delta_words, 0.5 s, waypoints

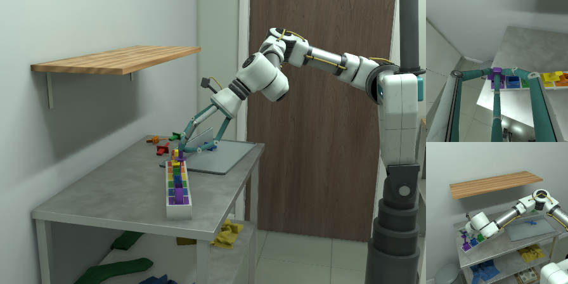R -77 371 1265, -68 72 -13, 30 43 85, 12, tips 0 -17 199, 12 10 199, -4 2 196. Base. Camera 567, 0 27 96, 100 -1 0

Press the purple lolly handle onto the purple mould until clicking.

R left 4 down 5 near 14 tipaway 7 ccw 3 tipleft 4 close 12t500506498i496491497m494504502 B500500500
